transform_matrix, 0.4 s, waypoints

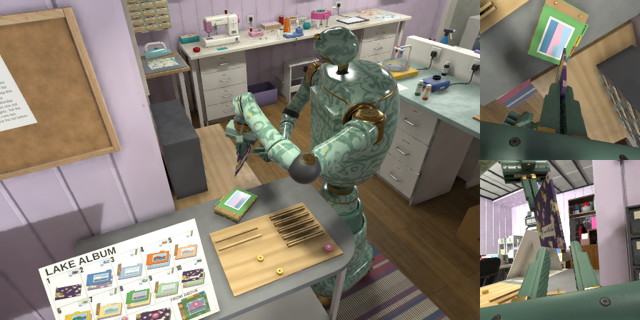R 397 -19 153, 68 57 46, 57 -81 16, 26. L 484 132 272, 12 -17 -98, 86 -47 19, 4. Base. Camera 566 1094 936, -7 -81 -59, -99 13 -7
right matrix: -0.463 0.566 0.682 0.397 -0.156 -0.810 0.565 -0.019 0.872 0.155 0.464 0.153; gripper: 0.026
left matrix: 0.496 0.860 0.121 0.484 0.864 -0.474 -0.172 0.132 -0.091 0.189 -0.978 0.272; gripper: 0.004
base: 0.000 0.000 0.000

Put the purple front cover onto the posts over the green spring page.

right matrix: -0.415 0.729 0.544 0.413 -0.219 -0.661 0.718 -0.014 0.883 0.179 0.434 0.159; gripper: 0.025
left matrix: 0.496 0.860 0.120 0.484 0.864 -0.474 -0.173 0.132 -0.091 0.190 -0.978 0.272; gripper: 0.000
